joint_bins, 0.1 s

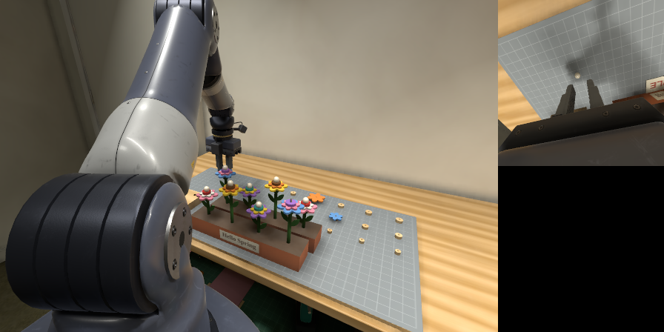R joints -27 61 56 0 63 28, 584 269 74, -1 0 -100, -1 -100 0, 25. Torso joints 542. Base. Camera -31 -192 421, 79 47 -39, 50 -86 -1

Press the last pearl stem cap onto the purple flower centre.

128 131 126 128 127 128 59 128 128 128 128
